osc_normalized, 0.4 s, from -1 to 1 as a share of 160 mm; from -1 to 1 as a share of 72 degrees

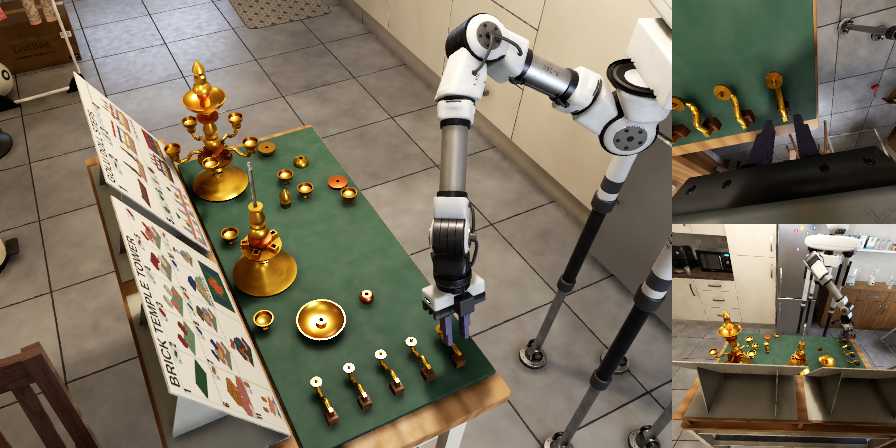R 589 324 82, -13 28 -95, -90 -43 0, 27. Base. Camera 810 992 1058, 1 -71 -71, -100 -1 -1

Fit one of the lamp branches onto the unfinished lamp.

[-0.001, 0.006, -0.175, 0.000, 0.000, 0.000, 0.51, 0.000, 0.000, 0.000]
